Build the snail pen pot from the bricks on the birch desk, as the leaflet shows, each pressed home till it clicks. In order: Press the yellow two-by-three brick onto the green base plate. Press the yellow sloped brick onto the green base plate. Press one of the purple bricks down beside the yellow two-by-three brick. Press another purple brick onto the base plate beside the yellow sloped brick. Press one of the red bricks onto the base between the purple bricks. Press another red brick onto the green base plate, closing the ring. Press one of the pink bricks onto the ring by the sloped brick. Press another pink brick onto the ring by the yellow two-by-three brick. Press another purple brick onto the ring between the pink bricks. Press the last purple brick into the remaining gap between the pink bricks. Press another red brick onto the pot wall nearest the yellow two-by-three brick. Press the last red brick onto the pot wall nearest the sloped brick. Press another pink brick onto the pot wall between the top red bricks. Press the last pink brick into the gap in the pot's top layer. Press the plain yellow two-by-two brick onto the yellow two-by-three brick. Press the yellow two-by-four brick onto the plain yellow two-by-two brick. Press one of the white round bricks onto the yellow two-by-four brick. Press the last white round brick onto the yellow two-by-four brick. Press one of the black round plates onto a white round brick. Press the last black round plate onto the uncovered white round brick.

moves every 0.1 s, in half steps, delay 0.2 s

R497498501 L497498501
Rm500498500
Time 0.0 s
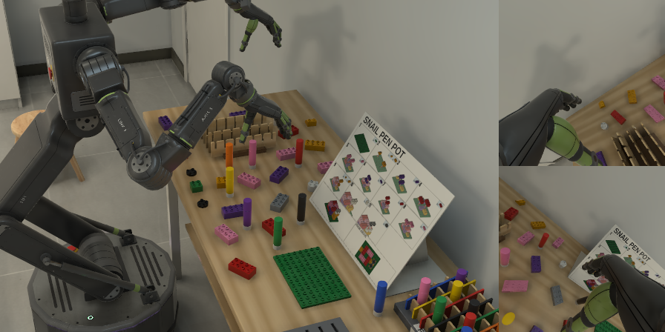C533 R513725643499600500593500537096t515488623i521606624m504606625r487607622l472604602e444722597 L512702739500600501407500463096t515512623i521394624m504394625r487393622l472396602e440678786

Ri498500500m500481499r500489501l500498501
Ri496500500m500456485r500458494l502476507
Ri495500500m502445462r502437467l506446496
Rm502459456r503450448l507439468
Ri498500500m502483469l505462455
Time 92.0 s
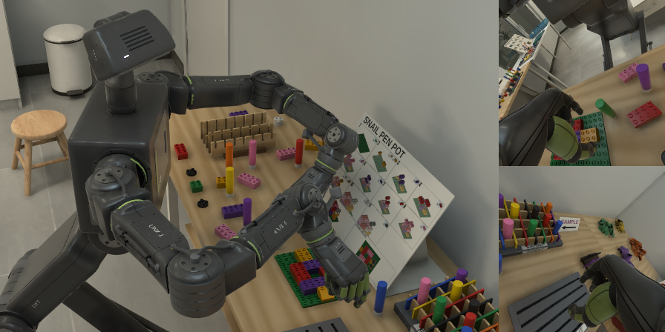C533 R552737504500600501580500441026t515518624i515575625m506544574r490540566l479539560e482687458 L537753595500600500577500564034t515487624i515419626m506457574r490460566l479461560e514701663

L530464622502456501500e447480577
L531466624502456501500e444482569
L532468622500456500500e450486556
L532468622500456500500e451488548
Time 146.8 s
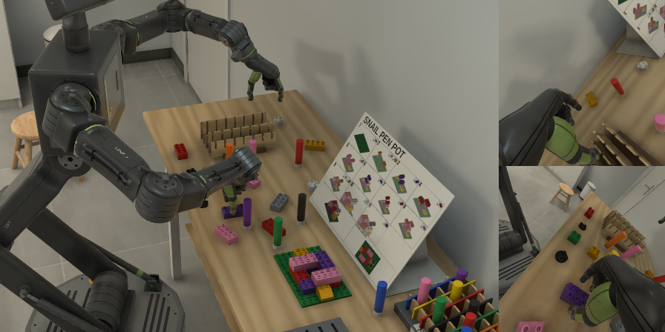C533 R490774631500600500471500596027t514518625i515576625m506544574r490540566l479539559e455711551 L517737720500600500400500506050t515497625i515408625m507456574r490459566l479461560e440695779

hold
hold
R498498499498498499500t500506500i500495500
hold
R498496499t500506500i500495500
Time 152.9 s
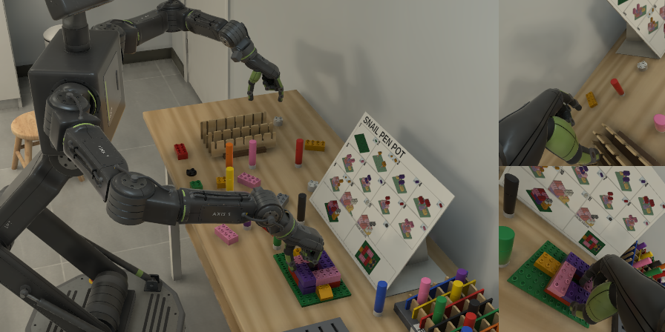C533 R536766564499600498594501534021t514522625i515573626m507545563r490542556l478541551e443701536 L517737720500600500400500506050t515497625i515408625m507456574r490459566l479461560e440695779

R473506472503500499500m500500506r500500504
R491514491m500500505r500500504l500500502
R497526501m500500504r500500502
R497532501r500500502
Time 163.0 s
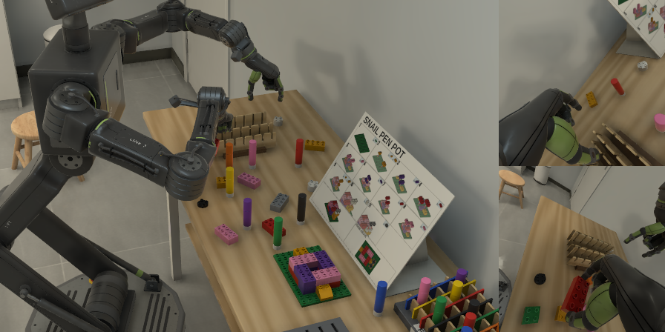C533 R478747669497600501515500599040t515508624i515580625m507545562r490543556l478542551e467711570 L517737720500600500400500506050t515497625i515408625m507456574r490459566l479461560e440695779

R573492395499534502500
R573502393499534502500
R573504393501534503500
R571504394501534503500
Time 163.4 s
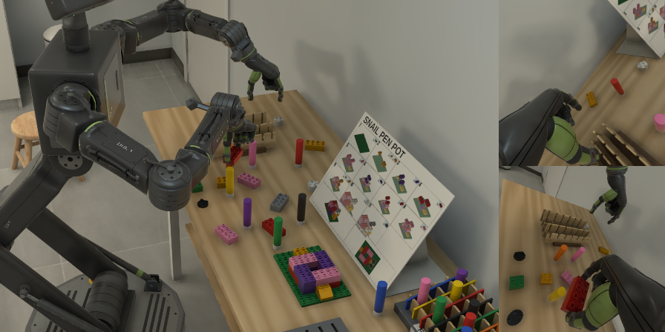C533 R494742647495600502540500592040t515508624i515580625m507545562r490543556l478542551e459707554 L517737720500600500400500506050t515497625i515408625m507456574r490459566l479461560e440695779

R571504394502534501500
R571506394502534501500e473494472
R571508394502534501500e482490481
R573508393500534500500
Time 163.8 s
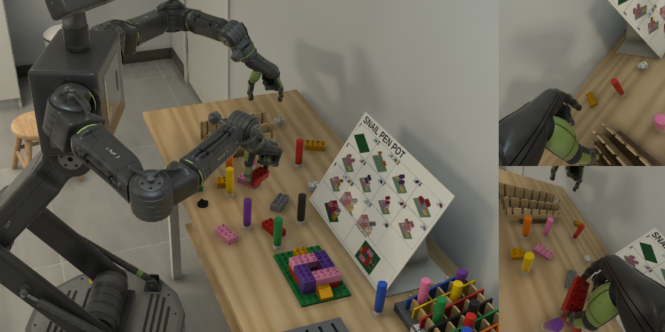C533 R511743624494600505562500578040t515508624i515580625m507545562r490543556l478542551e451706545 L517737720500600500400500506050t515497625i515408625m507456574r490459566l479461560e440695779

R571508394500534500500
R569516397502534501500
R566528398502532501500
R562538408500530500500
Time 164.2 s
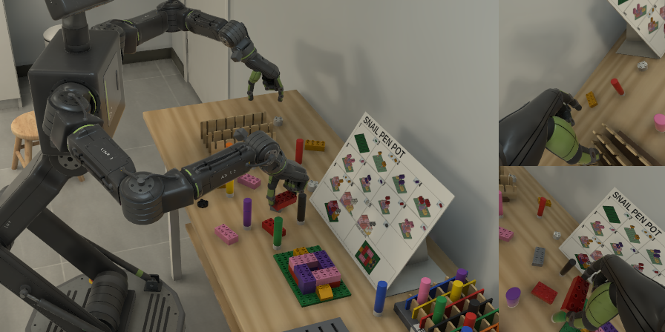C533 R527746601494600508580500560040t515508624i515580625m507545562r490543556l478542551e448705541 L517737720500600500400500506050t515497625i515408625m507456574r490459566l479461560e440695779

R555544419500526500500
R540542441501520498500
R525540461499514497500
R514528478498508499500
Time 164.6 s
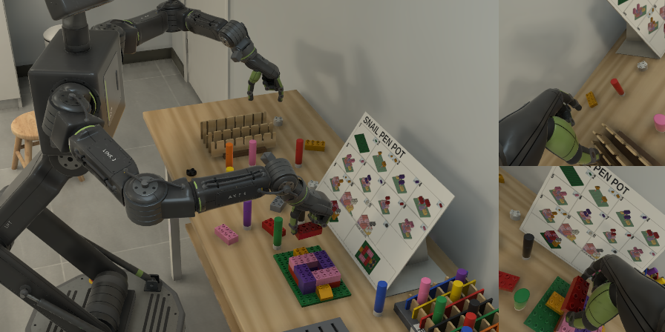C533 R542754580494599511592501540040t515508624i515580625m507545562r490543556l478542551e450707544 L517737720500600500400500506050t515497625i515408625m507456574r490459566l479461560e440695779

hold
R499500502
hold
hold
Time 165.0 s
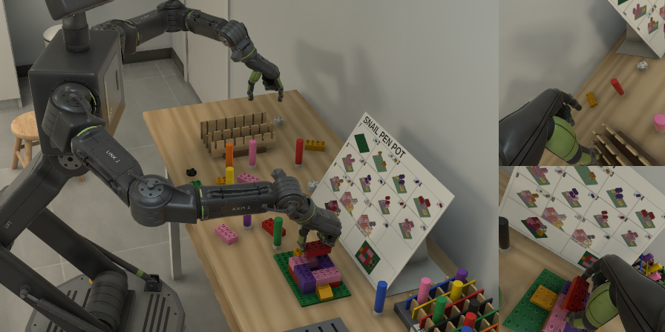C533 R546760575495599511594501534040t515508624i515580625m507545562r490543556l478542551e452710546 L517737720500600500400500506050t515497625i515408625m507456574r490459566l479461560e440695779

hold
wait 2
R497496503
hold
hold
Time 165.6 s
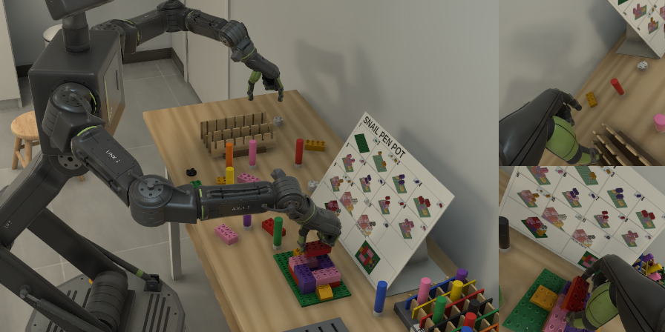C533 R546760575495599511594501534040t515508624i515580625m507545562r490543556l478542551e452710546 L517737720500600500400500506050t515497625i515408625m507456574r490459566l479461560e440695779

hold
R500510500
R501522503501500498500
R499522502e503504503
R497512501t500520498
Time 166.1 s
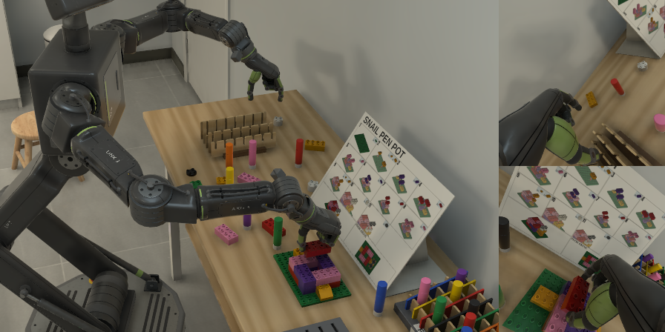C533 R546761575496599511594501534040t515508624i515580625m507545562r490543556l478542551e452710546 L517736720500600500400500506050t515497625i515408625m507456574r490459566l479461560e440695779

R496504505498500499500
R495502511496500498500
R495502511486500496500
R496502509479500493500
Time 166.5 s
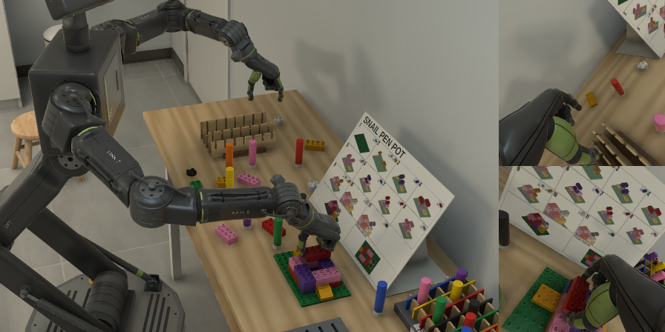C533 R546765576496599511594500534040t514508624i515580625m507545562r490543556l478542551e451711546 L517737720500600500400500506050t515497625i515408625m507456574r490459566l479461560e440695779

R497502503485500495500
R498502499
hold
R498502499
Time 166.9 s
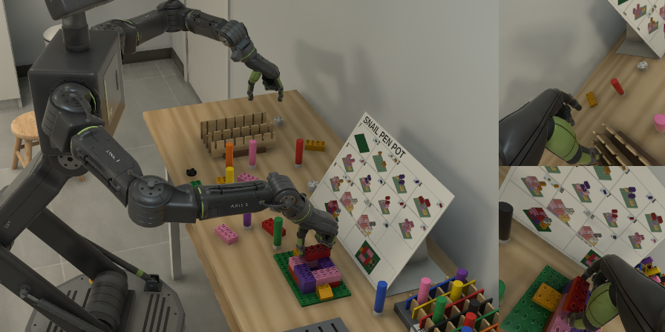C533 R546765577500600500594500533040t513508624i514580625m507545562r490543556l478542551e451710546 L517736720500600500400500506050t515497625i515408625m507456574r490459566l479461560e440695779

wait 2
R498500499t500510500i501490499
R498496499t501500500i500499500
R498494499t500498500i500502500
R500488500t500496500i500504500
R507472503501500498500t500493500i500510500m500499503r500499502l500499501
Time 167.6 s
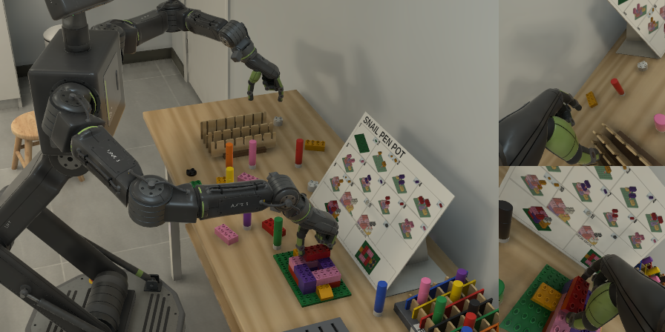C533 R546765577500600500594500534042t515506624i514581625m507545562r490543556l478542551e451710546 L517737720500600500400500506050t515497625i515408625m507456574r490459566l479461560e440695779

R516462508t500493500m500499506r500496503l501498505
R534474513t500499500m500500507r500499505l500499503
R546490515i501501500m500500506r500499503l501498503
R540498514m500500505r500501505l501498503
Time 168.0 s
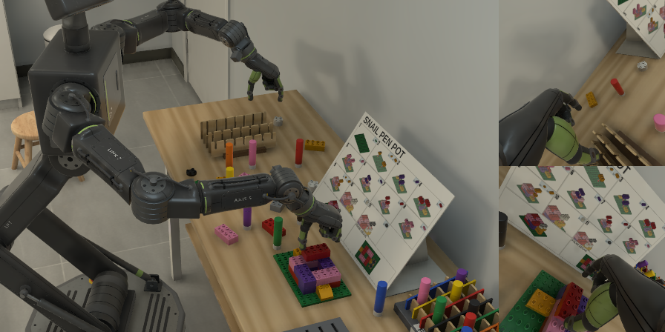C533 R549759578500600500594499533053t515499624i514591625m507544567r490540558l478540554e453708547 L517736720500600500400500506050t515497625i515408625m507456574r490459566l479461560e440695779

R524500509t500502500m500499504
R510506502r500501503l500500502
R498512499r500500502l500500501
R495524497l500500501
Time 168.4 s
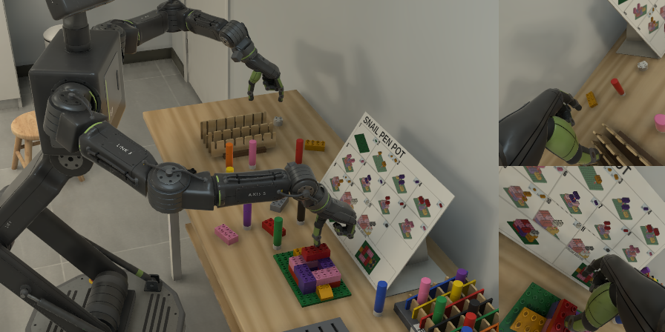C533 R557760580500600500594500534050t514502624i515591625m507544573r490541564l479538557e460708555 L517737720500600500400500506050t515497625i515408625m507456574r490459566l479461560e440695779

R497532497m500500501l500500501
R499532497r500499501
R495540496l500501501
R496536494t501503501
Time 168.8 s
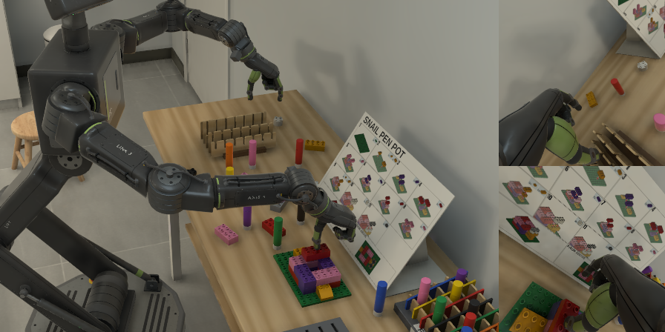C533 R557763580501600500594499533052t515500624i515591625m507543574r490541565l478538559e460709556 L516736720500600500400500506050t515497625i515408625m507456574r490459566l479461560e440695779

R496532494
R494512495t502504501
R493492497t502505501
R495478497t502504501
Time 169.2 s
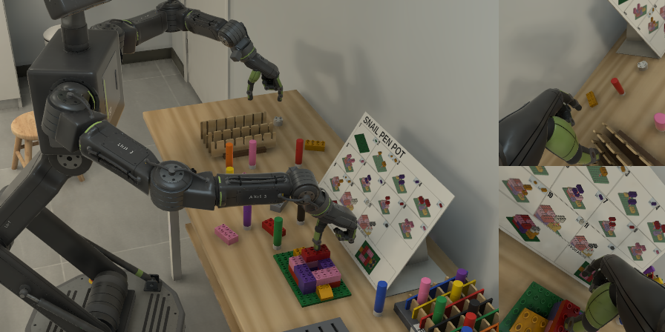C533 R557763580499600500594501534052t514500624i515591625m507543574r490540566l478539560e462709559 L516737720500600500400500506050t515497625i515408625m507456574r490459566l479461560e440695778

R496472500
R496478500t500501500
Rt500498500
hold
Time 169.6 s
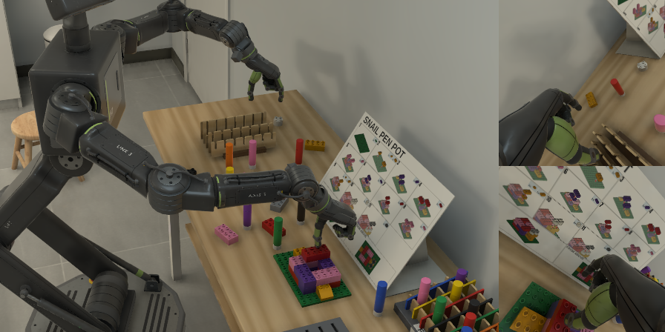C533 R556760580500600500594500533048t516504625i515591625m507543574r490540566l478539560e460708556 L517737720500600500400500506050t515497625i515408625m507456574r490459566l479461560e440695779

hold
R497472501t500504500i500494500e503484497
R492446507500498500500t500510500i500488500e500474491
R469440530500492500500i500488500e485478475
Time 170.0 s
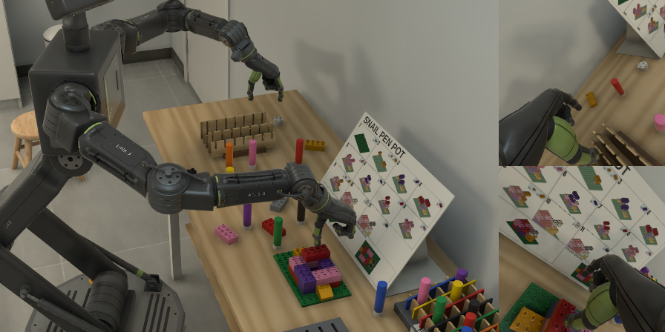C533 R556759580500600500594500534049t516503625i515591625m507543574r490540566l478539560e460708555 L517737720500600500400500506050t515497625i515408625m507456574r490459566l479461560e440695779

R440452554500486500500t499509500i500495500e474484461
R424464569500484500500t499502500i500499500
R420476573502482501500t500502499i500494499m500500499
R419486575501480503500i500497500m499500500
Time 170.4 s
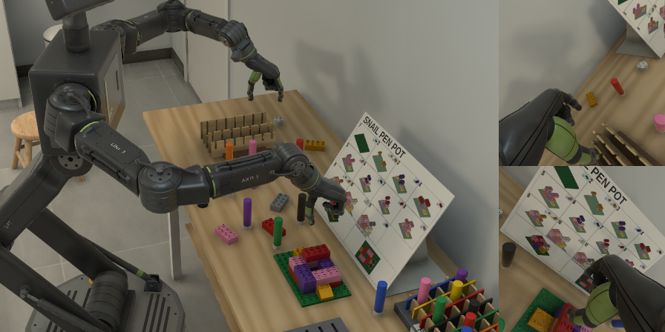C533 R548748588501600500592499540033t515513625i515579625m507543574r490540566l478539560e456703549 L517737720500600500400500506050t515497625i515408625m507456574r490459566l479461560e440695779

R420498573501480503500t500504500
R426528570501482503500t500506500i500495500m500500499
R435556560501486503500t500502500i499500500m501500500
R452570542499490502500i500501500
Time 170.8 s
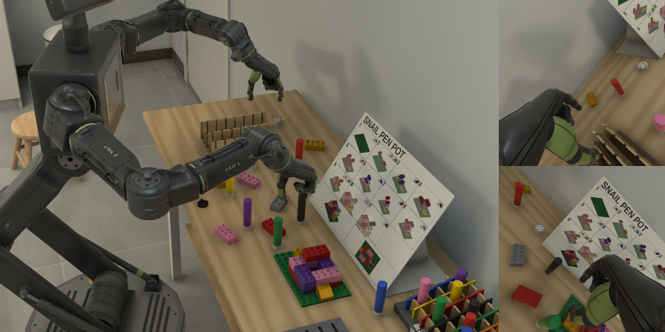C533 R530746604501600500585499553029t515516624i515576625m506543574r490540566l478539560e451703544 L517736720500600500400500506050t515497625i515408625m507456574r490459566l479461560e440695779

R470572526500492500500m500500501e494526504
R483562514
R493544506
R497524501
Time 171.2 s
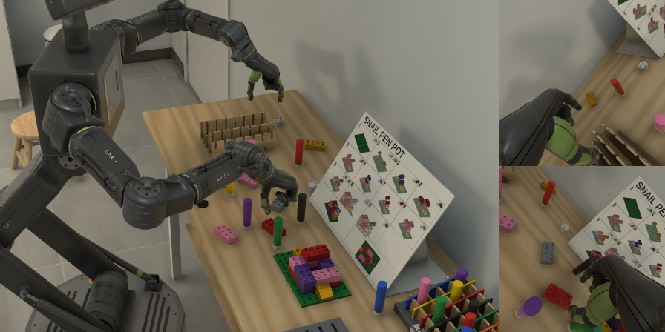C533 R521761612500600500581500559027t515517624i515576625m507543574r490540566l478539560e449710543 L517736720500600500400500506050t515497625i515408625m507456574r490459566l479461560e440695779

hold
hold
hold
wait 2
R499498497
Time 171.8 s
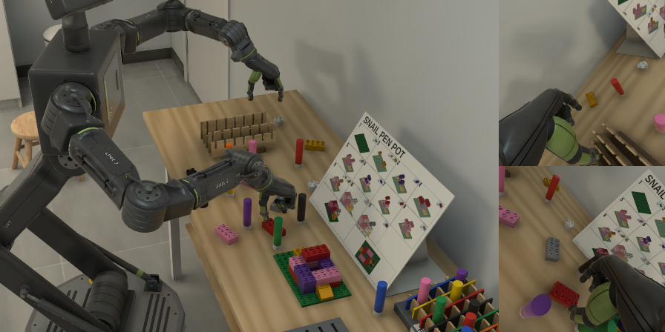C533 R521766613500600500581500559028t515517624i515576625m506543574r490540566l478539560e448712544 L517737720500600500400500506050t515497625i515408625m507456574r490459566l479461560e440695779

hold
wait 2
R497504503500498500500
R493508506
R492510507
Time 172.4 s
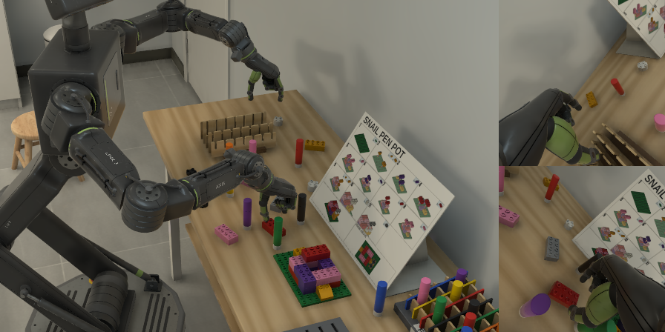C533 R521766613500600500581500559028t515517624i515576625m506543574r490540566l478539560e448712544 L517737720500600500400500506050t515497625i515408625m507456574r490459566l479461560e440695779

R495510506
R497520503
R497530501
R498534499
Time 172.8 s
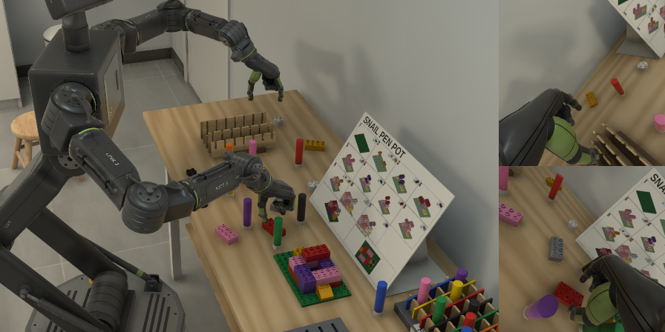C533 R520769614500600500580500560028t515517624i515576625m506543574r490540566l478539560e448713544 L517737720500600500400500506050t515497625i515408625m507456574r490459566l479461560e440695779

R498532499
R496520498
hold
hold
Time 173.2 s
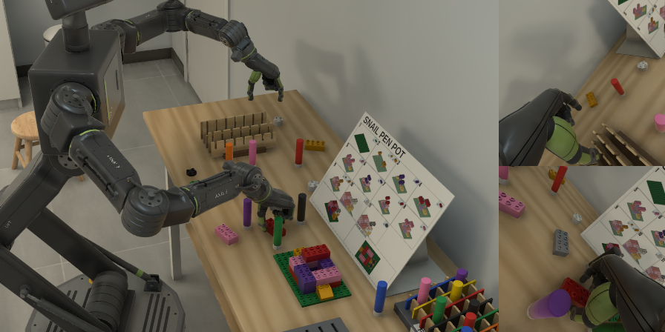C533 R520776614500600500580500559028t515517624i515576625m506543574r490540566l478539560e448717546 L517737720500600500400500506050t515497625i515408625m507456574r490459566l479461560e440695779

R498498499500498500500t500505500i500495500
R500498500
Rt500505500i500495500
R497498501501500498500t500504500i500495500
Rt500504500i500495500
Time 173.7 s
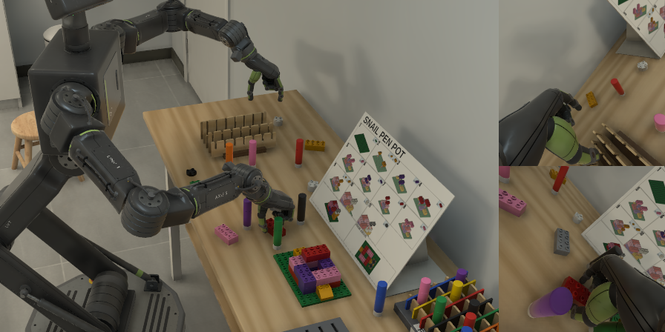C533 R520776614500600500580500560023t515520624i515573625m506543574r490540566l478539560e448717546 L517737720500600500400500506050t515497625i515408625m507456574r490459566l479461560e440695779

R498498499i500495500
Rt500504500i500498500
R498496499t500503499i500496499m500500499
Rt500507498i500492498m500500497r500500498l501500498
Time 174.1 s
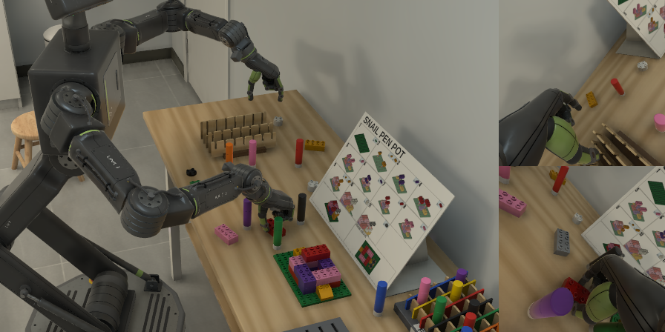C533 R520776614500600500580499560017t515524624i515568626m506543574r490540566l478539560e448717546 L517737720500600500400500506050t515497625i515408625m507456574r490459566l479461560e440695779

Rt500510498i501488497r500500497
Rm500500497r500500497l501500497
Rt501512498i502489497m500500497r500500497
R498494499m500500497r500500497l501500498
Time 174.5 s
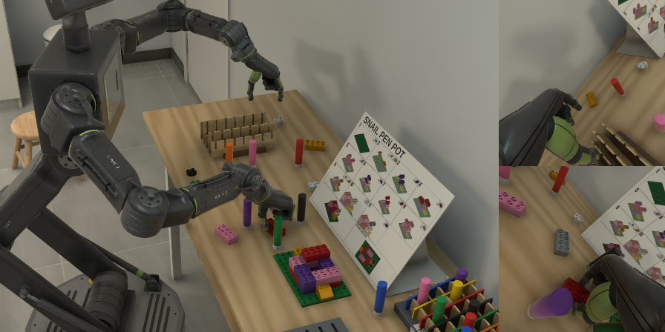C533 R520776614500600500580500560015t515525624i515567625m506543572r490540564l479539558e448717546 L517737720500600500400500506050t515497625i515408625m507456574r490459566l479461560e440695779

R498470499m500500497r500500497l500500498
R501440498500502500500
R504410491500508500500m500500497r500500497l500500498
R506390483499516502500e505450485
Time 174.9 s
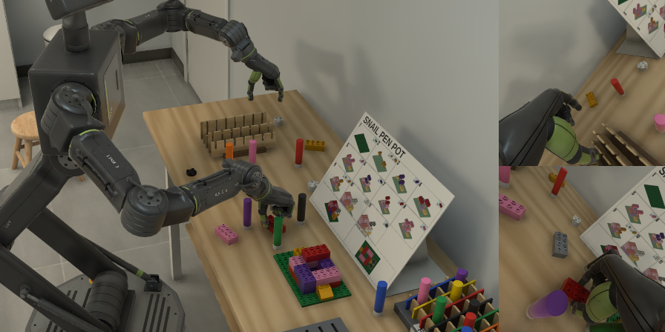C533 R520772614500600500580500560015t515525624i515567625m507543568r490540560l479539555e448716545 L517737720500600500400500506050t515497625i515408625m507456574r490459566l479461560e440695779

R507386475499526502500m500500497r500501498l500501498
R512394464499534502500
R519428449498548504500
R524466438500558504500m500501498r499501499l500501499
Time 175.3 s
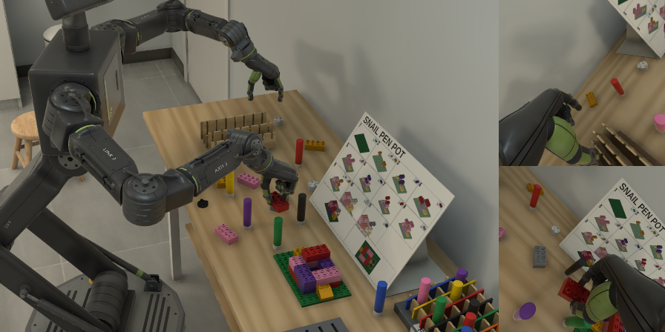C533 R522749610500600500588500547015t515525624i515567625m507543565r491540558l479540553e449707542 L517737720500600500400500506050t515497625i515408625m507456574r490459566l479461560e440695779

R525490432500562504500
R525498430498564504500
R525504430498564504500m500501500r500501499l500501499e513494510
R525508432500564504500e513492510
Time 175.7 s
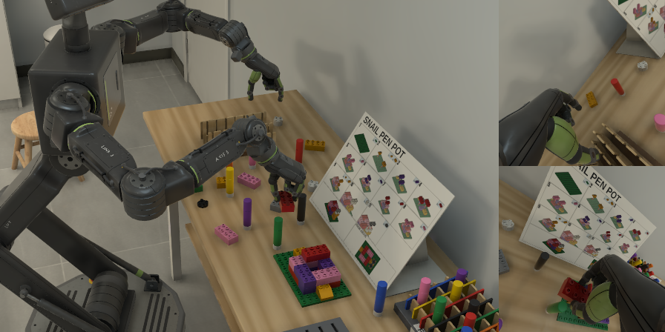C533 R528742596496600500600504505015t515525624i515567625m507544563r490541557l478541552e449702542 L517737720500600500400500506050t515497625i515408625m507456574r490459566l479461560e440695779

R525514430500564504500
R525518430501564503500
R523522431501564503500
R524522429501564503500
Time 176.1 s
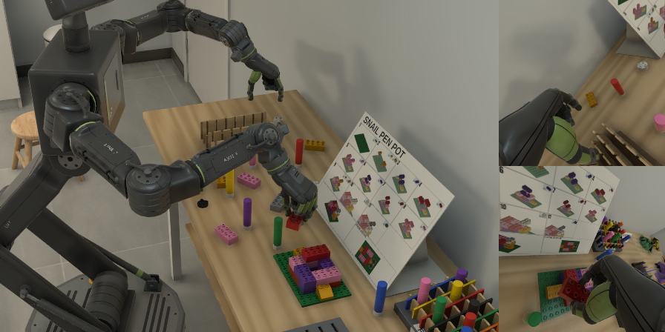C533 R534745581494600503590507458016t515525624i515567625m507545563r490542556l478542551e452701544 L517737720500600500400500506050t515497625i515408625m507456574r490459566l479461560e440695779

R525522432503562503500
R523522431503562503500
R519528439502558501500
R516532450502548501500
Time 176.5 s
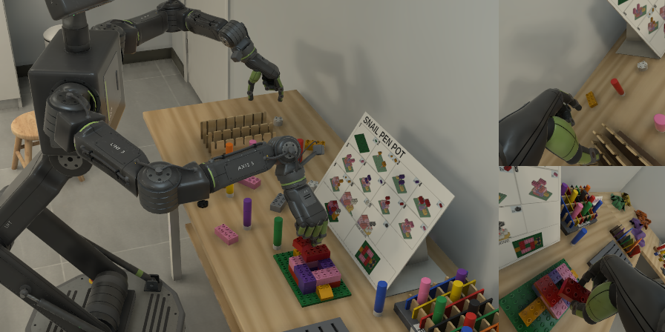C533 R540750566493599509559511420016t515525624i515567625m507545563r490542556l478542551e456703549 L517737720500600500400500506050t515497625i515408625m507456574r490459566l479461560e440695779

R510538469500528500500
R503538488498510499500e509508515
R497524497
hold
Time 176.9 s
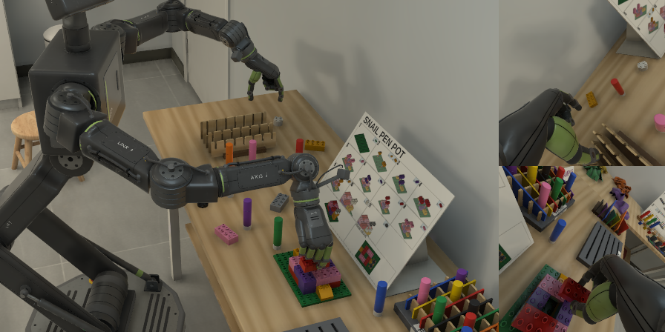C533 R543759557495599511534512407016t515525624i515567625m507545563r490542556l478542551e461705556 L517737720500600500400500506050t515497625i515408625m507456574r490459566l479461560e440695779

hold
R498498499
R500500500
R503510499502502501500
R503518497
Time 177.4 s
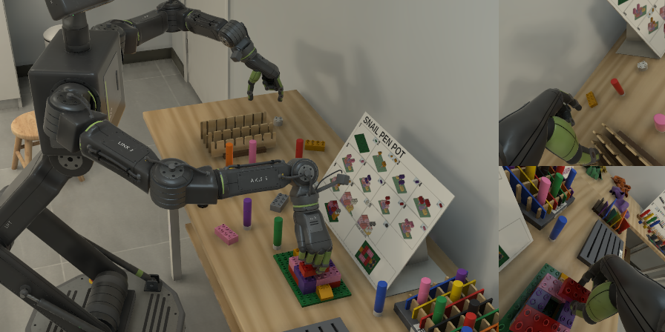C533 R543760557496599511533512406016t515525624i515567625m507545563r490542556l478542551e461706557 L517736720500600500400500506050t515497625i515408625m507456574r490459566l479461560e440695779

R501516498
R499510502
R495506506
R493502510496500498500
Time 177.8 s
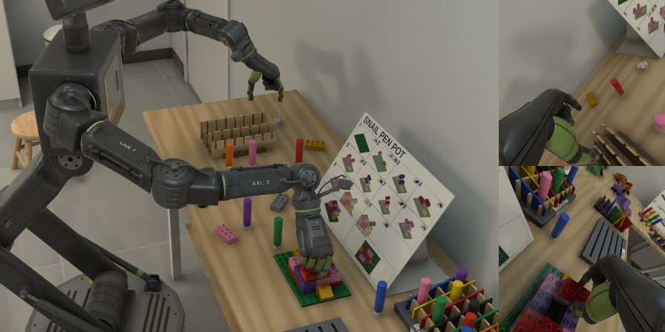C533 R544764557495599512533513406016t515525624i515567625m507545563r490542556l478542551e462707558 L517737720500600500400500506050t515497625i515408625m507456574r490459566l479461560e440695779

R495502511487500494500
R496502509479500493500
R497502503486500496500
R499502497
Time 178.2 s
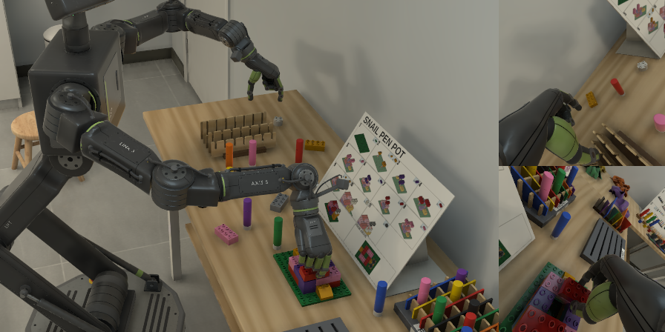C533 R544765558497600507533508406016t515525624i515567625m507545563r490542556l478542551e462708558 L517736720500600500400500506050t515497625i515408625m507456574r490459566l479461560e440695779

hold
hold
R498500499t502509498i501492498r500501500
R500496500t500503500i500497500
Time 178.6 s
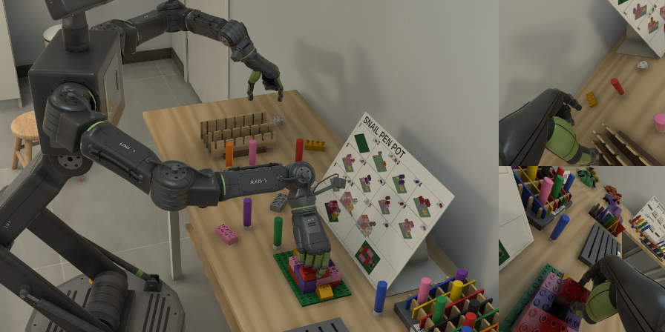C533 R544765558499600501533501406016t515525624i515567625m507545563r490542556l478542551e462709558 L517737720500600500400500506050t515497625i515408625m507456574r490459566l479461560e440695779

R500492500t500499500i500501500r500499500
R500488500t500497500i500503500r500499500
R500474496t500495500i500505500
R501464489t500494500i500507500m500499505r500499504l501498502
R504474467t500496500i500505500m500499506r500499503l500499503
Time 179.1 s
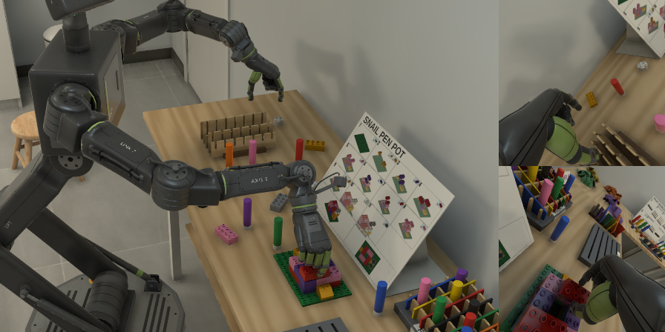C533 R544763558499600501533501406019t515523625i515569625m507545563r490542556l478542551e462708559 L517737720500600500400500506050t515497625i515408625m507456574r490459566l479461560e440695779

R509492451498500499500m500500506r500499507l501498506
R507506466m500500506l500499503
R502514492m500499505l501498503
R497524501r500500502l500499503
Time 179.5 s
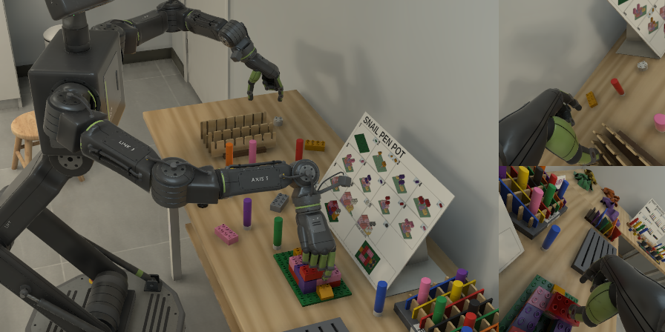C533 R546760551499600500533501405026t515518625i515575625m507544569r490540562l479540556e462706558 L517736720500600500400500506050t515497625i515408625m507456574r490459566l479461560e440695779

R496530500m500500502r500500502
R494534499r500500502
R495540497t501500500
R495538496
